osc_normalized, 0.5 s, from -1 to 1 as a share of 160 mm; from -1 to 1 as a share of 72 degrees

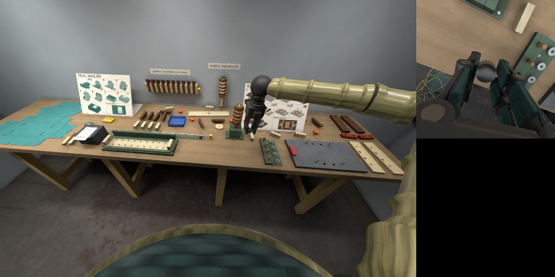R 712 -221 168, 0 0 -100, 3 -100 0, 27. Base. Camera 133 -1 656, 72 0 -70, 0 -100 0

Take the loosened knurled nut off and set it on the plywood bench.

[-0.089, -0.026, -0.571, -0.001, 0.002, -0.268, 1.00, 0.000, 0.000, 0.000]
